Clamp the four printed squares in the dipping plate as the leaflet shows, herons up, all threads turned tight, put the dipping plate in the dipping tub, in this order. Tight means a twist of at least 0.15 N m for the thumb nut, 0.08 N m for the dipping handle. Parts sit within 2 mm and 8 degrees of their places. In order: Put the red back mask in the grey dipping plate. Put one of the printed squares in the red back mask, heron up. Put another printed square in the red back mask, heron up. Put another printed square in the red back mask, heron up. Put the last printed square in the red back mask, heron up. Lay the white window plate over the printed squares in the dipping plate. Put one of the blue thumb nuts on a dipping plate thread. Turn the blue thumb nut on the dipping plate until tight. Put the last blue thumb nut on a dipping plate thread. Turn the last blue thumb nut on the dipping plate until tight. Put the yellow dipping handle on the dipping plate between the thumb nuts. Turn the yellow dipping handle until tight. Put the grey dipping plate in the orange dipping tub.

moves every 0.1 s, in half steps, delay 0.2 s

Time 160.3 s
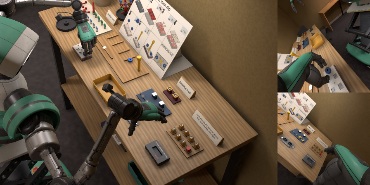C548 R509757441499600500580501560096t515488623i521606624m504606625r487607622l472604602e449767384 L439807597500600500444500583031t515476624i523430625m506430625r490460566l479461560e348750607

L497498499501410497500e452474487
L497500499501414497500
L497498499500416500500e482494495
L497498499500416500500e493518503
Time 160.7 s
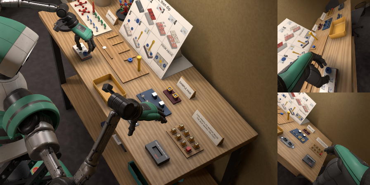C548 R509757441499600500580501560096t515488623i521606624m504606625r487607622l472604602e448767384 L438807597500600500404500527031t515476624i523430625m506430625r490460566l479461560e334747605

L498500501500408500500e511522508
L497498499502402499500
L499498498502396499500
L500498496502392499500
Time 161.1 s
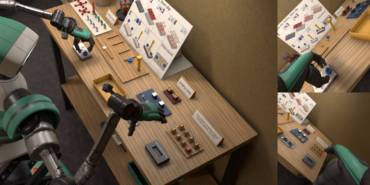C548 R509757441499600500580501560096t515488623i521606624m504606625r487607622l472604602e448767384 L438807596500600499405500467031t515476624i523430625m506430625r490460566l479461560e332748605

L500498496501390502500e604462491
L501500497501388502500
L500500496501388502500e614470475
L499500494501390502500e609476468
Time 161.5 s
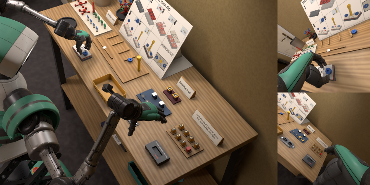C548 R509757441499600500580501560096t515488623i521606624m504606625r487607622l472604602e448767384 L437807596501600499453500412031t515476624i523430625m506430625r490460566l479461560e347743605

L499498494500390504500
L502500495500390504500e590498466
L502502495499390503500e581492461
L503502496501396502500e564480458
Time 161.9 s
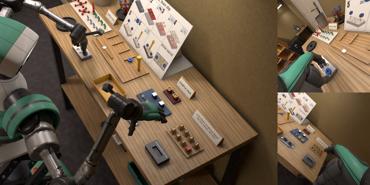C548 R509757441499600500580501560096t515488623i521606624m504606625r487607622l472604602e448766384 L437807595501600500529499404031t515476624i523430625m506430625r490460566l479461560e367738600

L501498497500432500500
L499500498
hold
hold
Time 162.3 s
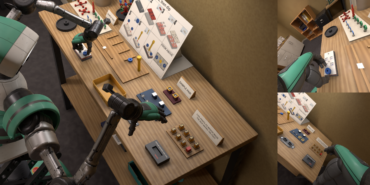C548 R509757441499600500580501560096t515488623i521606624m504606625r487607622l472604602e448767383 L438807594501600500582500443031t515476624i523430625m506430625r490460566l479461560e380736593

L500500500501500502500t500498500i500502500m500503500
L500502500t500492500i500508500m500505500
L498504501t500490500i500510500m500505500
L498504501t500496500i500505500m500505500
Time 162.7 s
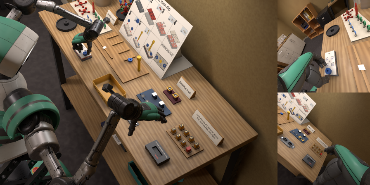C548 R509757441499600500580501560096t515488623i521606624m504606625r487607622l472604602e448767383 L438807594501600500583499445030t515476624i523430625m506431625r490460566l479461560e380736593

L498504501t500497500i500503500m500505500
L500504500t501498499i500502499m500502499
L500508500t501488496i499507498m500505497r500500498l500500498
L500512500t500501500i500501500m500501500r499500500l501500500
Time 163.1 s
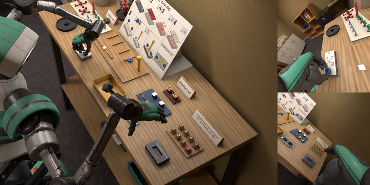C548 R509757441499600500580501560096t515488623i521606624m504606625r487607622l472604602e448767383 L438808595500600500583500445015t515468624i523439625m506438626r490460566l479461560e381737593

L500514500t500494498i500503499m500504499r500500499l500500499
L499516498498508501500t501486495i499507498m500507497r500500497l500500498
L500518500498548501500t502482493i499508497m500509496l501500497e485492505
L498516501496590502500t502484494m500506497r500500497e459480513
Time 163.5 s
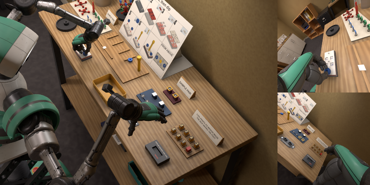C548 R508757441499600500580501560096t515488623i521606624m504606625r487607622l472604602e448766383 L438809595500600501583500445007t515464623i523443624m506441624r490460565l479461559e381737593

L499516503496614502500t501486495i499506498m500505498r500500497l501499498e439478520
L501516502496620502500t501489497i499505499m500504499l500500498e424486527
L501516502496620502500t500492497i499503499m500503499r500500497l500500498e410510538
L501516502496620502500t500494498i499502499m500502499l500500498e394530543
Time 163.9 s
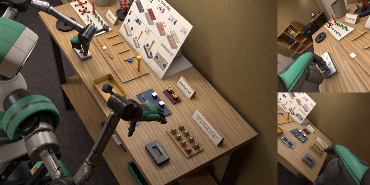C548 R508757441499600500580501560096t515488623i521606624m504606625r487607622l472604602e449767384 L437809595500600501536501407005t516463623i523443624m506443623r490460561l479460555e369733597

L503518501496620502500t500497499i500501500m500501500r500499497l500499498e384552544
L503516501498620501500t500498500i500500501m500499500l500499498e384566535
L503518501498618501500t501497499i500501500m500501499e393562522
L501518502499614503500t501497499r499499499l500499499e411548509
